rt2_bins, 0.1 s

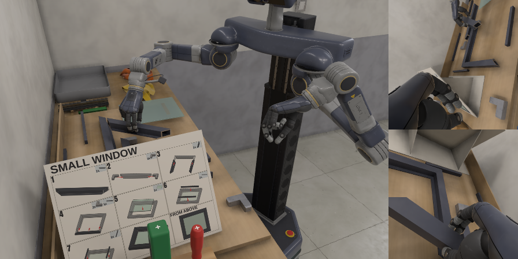R 533 -241 121, 1 0 -100, 84 53 0, 24, tips 15 28 124, 23 67 125, 6 67 125, -10 42 56, -22 42 51. L 399 297 259, 42 7 -90, -46 87 -15, 5, tips 15 -37 125, 24 -57 125, 6 -57 125, -10 -41 66, -21 -39 59. Base. Camera 1077 714 749, -57 -64 -51, -74 67 -1

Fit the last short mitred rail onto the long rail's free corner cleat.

0 108 130 125 127 127 148 231 128 128 128 128 128 128 128 128 128 128 128 128 128 128 128 128 128 128 128 128 128 241 128 128 128 128 128 128 128 128 128 128 128 128 128 128 128 128 128 128
